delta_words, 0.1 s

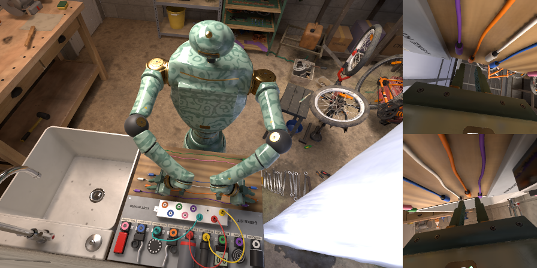R -212 959 344, -79 61 10, -12 0 -99, 23. L 261 959 287, 78 61 -9, 11 1 99, 23. Base. Camera 997, 2 83 55, 100 -3 0

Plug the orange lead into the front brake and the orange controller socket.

R left 5 down 8 away 2 L right 4 down 7 tipaway 0
